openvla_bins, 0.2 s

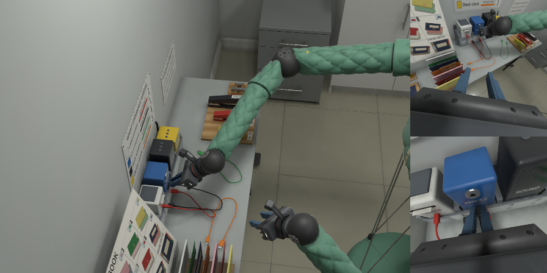R -118 172 2074, -70 40 59, 16 -72 68, 11. L 165 256 1701, -50 1 87, 75 -49 44, 36. Base. Camera 1724, -3 -69 -72

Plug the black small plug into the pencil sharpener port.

125 127 129 128 128 128 0 128 128 128 128 128 128 84 128 128 128
